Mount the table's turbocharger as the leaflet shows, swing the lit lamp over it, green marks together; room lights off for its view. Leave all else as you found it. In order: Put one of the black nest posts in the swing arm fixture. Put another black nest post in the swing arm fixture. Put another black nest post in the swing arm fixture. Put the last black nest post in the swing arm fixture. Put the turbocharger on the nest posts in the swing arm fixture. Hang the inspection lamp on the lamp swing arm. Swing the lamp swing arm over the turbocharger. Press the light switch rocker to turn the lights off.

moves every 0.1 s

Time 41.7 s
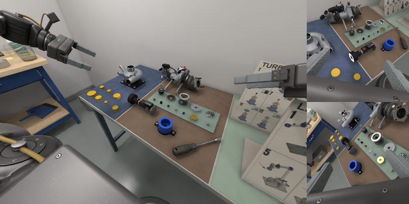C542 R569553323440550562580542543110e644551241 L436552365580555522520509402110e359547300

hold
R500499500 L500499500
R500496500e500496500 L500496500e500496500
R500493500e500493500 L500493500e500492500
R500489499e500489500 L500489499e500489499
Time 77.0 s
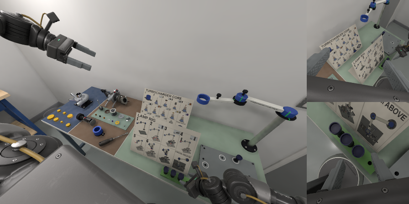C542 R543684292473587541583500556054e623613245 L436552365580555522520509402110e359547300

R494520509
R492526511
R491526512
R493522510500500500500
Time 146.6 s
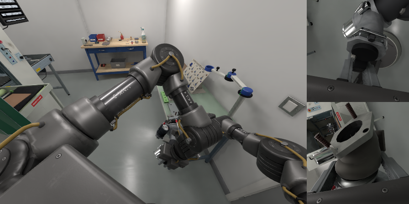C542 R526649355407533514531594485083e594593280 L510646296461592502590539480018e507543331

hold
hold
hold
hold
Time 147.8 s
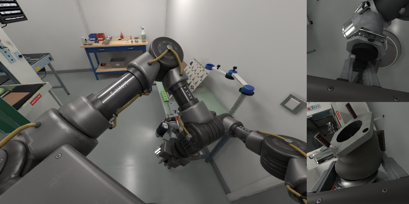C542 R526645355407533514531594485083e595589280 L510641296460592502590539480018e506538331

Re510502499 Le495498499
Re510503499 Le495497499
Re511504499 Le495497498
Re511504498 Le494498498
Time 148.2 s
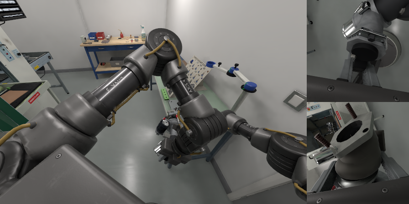C542 R526638355407533514531594485083e598585280 L510634296460592502590539480018e504533330

Re511504498 Le493498498
Re510505498 Le493498497
Re510506498 Le492499497
Re510506498 L500493496e491499497
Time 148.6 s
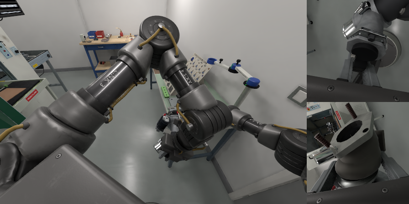C542 R526632355407533514531594485083e601581280 L510628296460592501590539480018e502527330

Re510506498 Le491499497
Re509506498 Le491499496
Re509507498 Le490500496
Re509508498 L499494496501499500500e490500495
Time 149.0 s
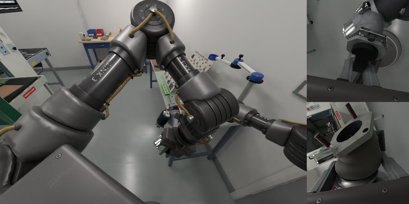C542 R526622355407534514531594484083e604574280 L510617296460592501590539480018e498518329

Re508508498 Le490500495
Re507507498 Le490500494
Re507507498 Le490501494
R500487496e507508498 Le490502494
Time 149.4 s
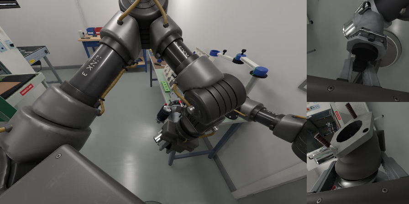C542 R526613355407534514532594484083e606569279 L509609296460592501590539480018e494511327

Re506507498 Le490501493
Re506508498 Le490502493
Re505508498 Le490502492
Re505508498 L500494496e490502492
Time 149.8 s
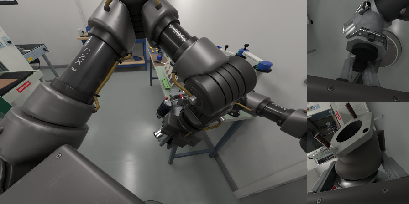C542 R526604355407534514532594484083e608564279 L510600296460592501590539480018e490505325

Re504508498 Le490503492
Re504508498 Le490503491
Re504508498 Le490503490
Re504508498 Le490503490
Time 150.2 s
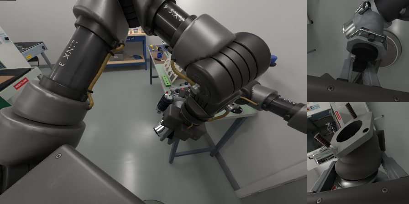C542 R526596356407534514532594484083e609560279 L510591296460592501590539480018e487499322

R500488496e504508498 Le491504490
Re503508498 Le491504489
Re503508498 Le491504488
Re503509498 Le491504487
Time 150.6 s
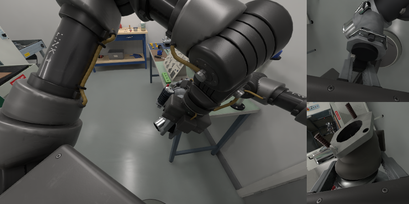C542 R526587356407534514532594484083e609555278 L510583296460592501590540480018e483493319

Re503509498 Le491504486
Re502509498 Le491505486
Re502509498 Le492505485
Re502508498 L500495496e493504486
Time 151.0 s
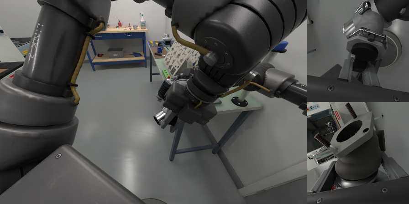C542 R526579356407534513532593484083e609551278 L510575296460592501590540480018e479489314

R500488496e502506498 Le495503488
Re502505498 Le496502489
Re501505498 Le496502489
Re501505498 Le496501490
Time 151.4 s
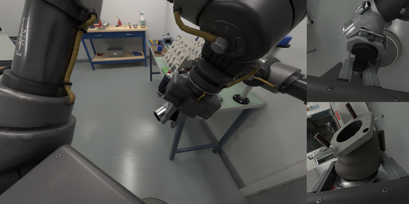C542 R526573356407534514532594484083e609547277 L510569296460592501590540480018e478485311

Re501504499 Le497501491
hold
Re501503499 Le499499493
R500488496
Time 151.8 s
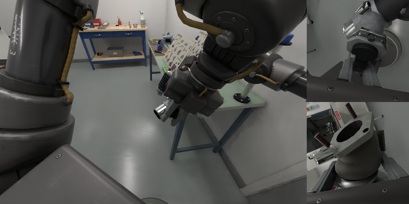C542 R526571356407534514532594485083e609546277 L510567296460592501590540480018e477484309

L499495495
hold
hold
hold
R507493497503499501500 L508500496501498499500e505501495
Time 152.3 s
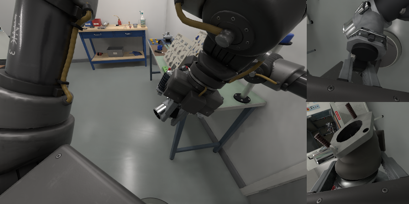C542 R526571356407534514532594485083e609547277 L510567296460592501590540480018e477484309

R513498499503497500500 L517506496502497498500e511502491
R518502500503497500500 L523509498502497498500e515501488
R519502500503497500500 L524509498502497498500e516500488
R518502500502497500500 L523509498502496498500e517504492
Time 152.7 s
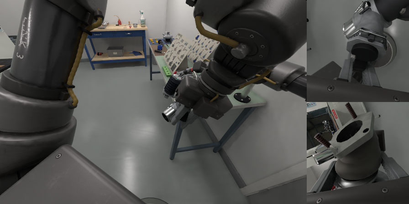C542 R533575357407536510535593487083e608546278 L518572297462593500591537483018e483485306

R516502500503497500500 L522509497502496498500e518508496
R516502500502498500500 L521509498502496498500e518509498
R517503500502498499500 L522510498502496497500e518510498
R517503500502497499500 L523510498502496497500e518510497
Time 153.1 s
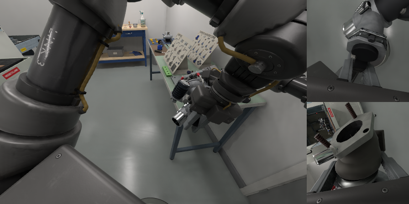C542 R541581358408539507538592489083e607547279 L528579298465594500593535488018e491490306

R517502499502497500500 L523509498502496498500e519511496
R517502500502497500500 L522508498502497498500e519511496
R516502499502497499500 L521509498502497498500e518511496
R514501499502498499500 L519507497502497498500e515510495
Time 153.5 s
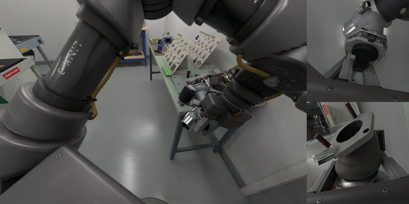C542 R547586360409541503540591492083e603549281 L537585299467595499594532491018e499496306

R511499499502499500500 L515504497501497498500e512508495
R506495498 L508500496e507503496
Le502499497
Le500498497
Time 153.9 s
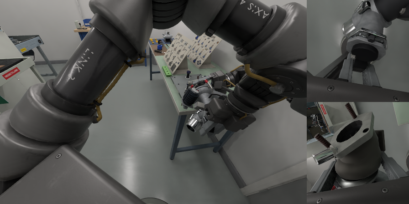C542 R551589360409542502542591493083e601551282 L543589299469595499595531494018e502498305

Le500498497
Le500497497
L499493496501499500500e500497497
Le500498497
